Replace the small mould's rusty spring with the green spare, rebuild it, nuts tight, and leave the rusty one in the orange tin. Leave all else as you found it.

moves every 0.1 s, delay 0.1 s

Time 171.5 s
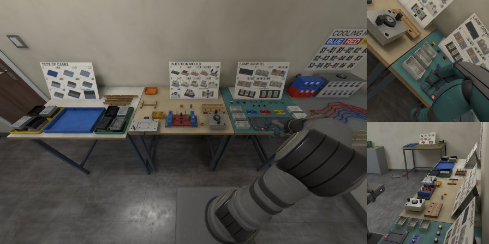C547 R609625345500600500500500600032t513518605i520562605m505562605e554549275 E500548

B509520500
B513528500
B516535500
B519541500
B522546500
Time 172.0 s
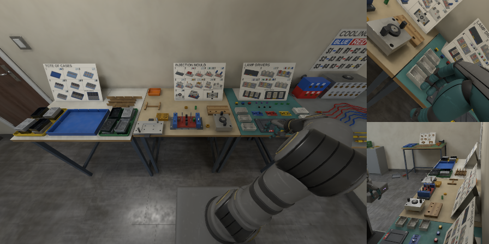C547 R609625345500600500500500600032t513518605i520562605m505562605e552549276 E500548

B525552500
B527557500
B529561500
B530563499
B531565499
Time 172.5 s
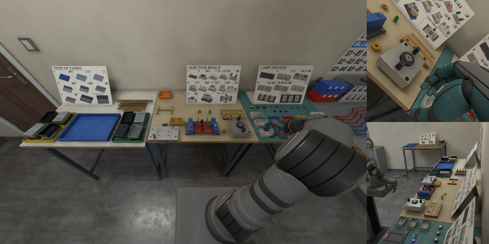C547 R609625345500600500500500600032t513518605i520562605m505562605e552549276 E500548

B531567500
B532568500
B532567500
B531566500
B530564500
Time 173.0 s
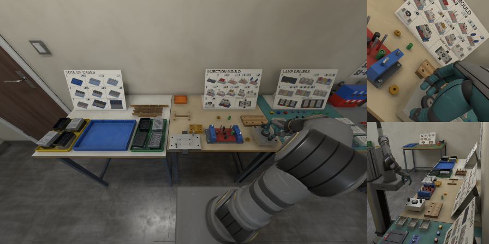C547 R609625345500600500500500600032t513518605i520562605m505562605e552549276 E500548

B529561500
B527557500
B525553499
B523548499
B520543500
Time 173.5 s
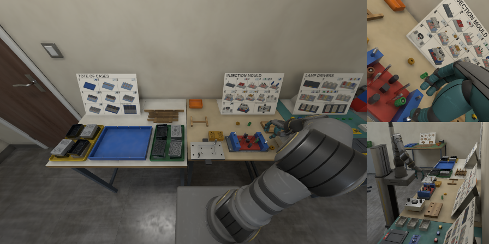C547 R609625345500600500500500600032t513518605i520562605m505562605e553549276 E500548

B517536500
B514529500
B511522500
B507515500
B503508500
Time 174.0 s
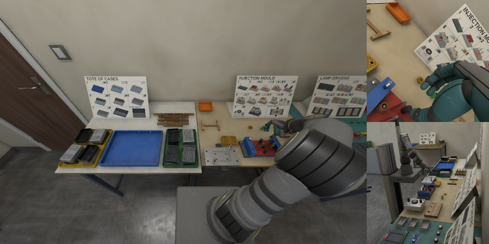C547 R609625345500600500500500600032t513518605i520562605m505562605e555549274 E500548

hold
hold
hold
hold
R499506500500502500500t500501500i500499500m500499500
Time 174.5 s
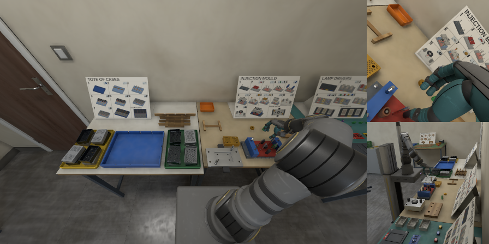C547 R609625345500600500500500600032t513518605i520562605m505562605e555549274 E500548

R498514500500504500500
R496526499500507500500
R495534499500509500500i500499500m500499500
R495533499500509500500
R496525500500508500500
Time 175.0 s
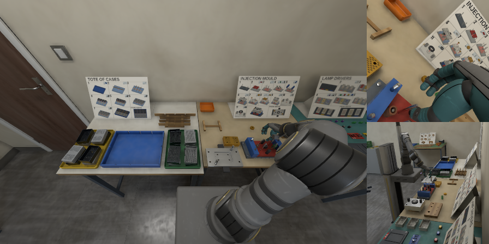C547 R608634345500600500509500600030t513518605i520560605m505561605e556549276 E500548

R498514500
hold
hold
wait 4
R499500501
hold
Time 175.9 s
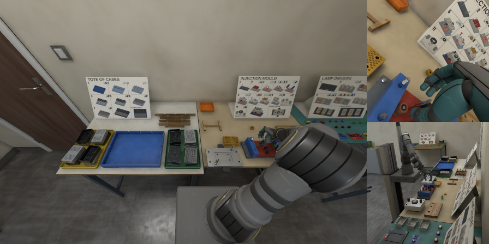C547 R607639345500600500514500599029t513518605i520560605m505560605e556550276 E500548

hold
hold
R501507500
R501514500
R501521500
R501524500
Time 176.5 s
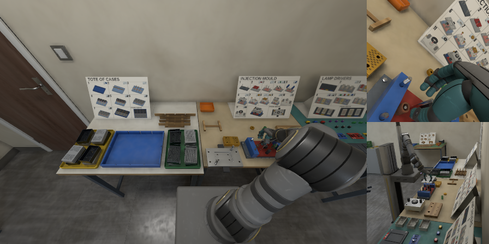C547 R607642345500600500514500599029t513518605i520560605m505560605e558550277 E500548

R500524500
R500523500
R500520500
R500517500
R500511500
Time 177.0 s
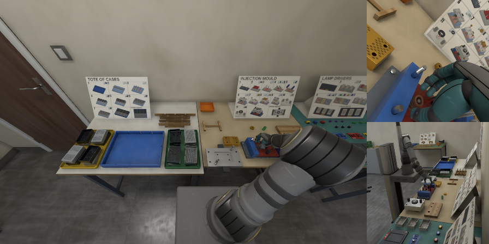C547 R607652345500600500514500599029t513518605i520560605m505560605e563553280 E500548

hold
hold
Rt500504500i500497500m500498500
Rt500509500i500491500m500492500
Rt500512500i500488500m500488500
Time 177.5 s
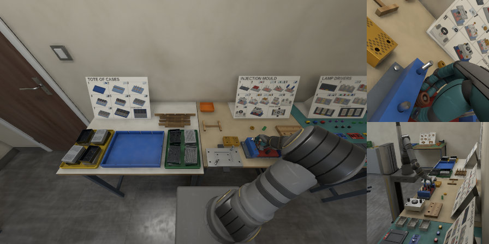C547 R607654344500600500514500599024t513521605i520557605m505558605e564553280 E500548

Rt500503500i500499500m500499500
Rt500508498i499497499m500497499
Rt501511496i499496498m500496498
Rt501512496i499493498m500493498
hold
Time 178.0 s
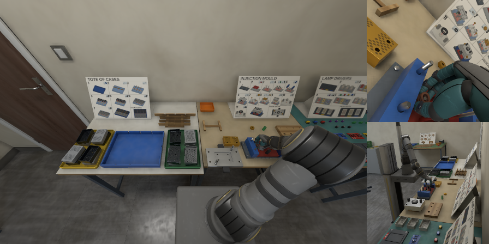C547 R607654344500600500514500599011t513529604i520552605m505553605e564553280 E500548

hold
R500493501
R500486501
R500473500
R501463500
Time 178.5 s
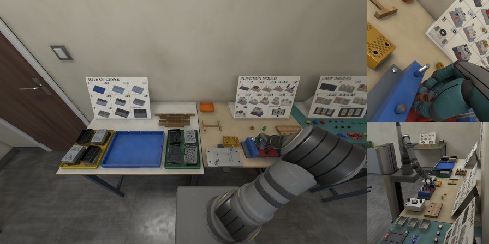C547 R607650345500600500514500599010t513529604i520551605m506552605e562552279 E500548

R500452501
R499445503
R493443511
R486447522501499500500
R476463540503499500500
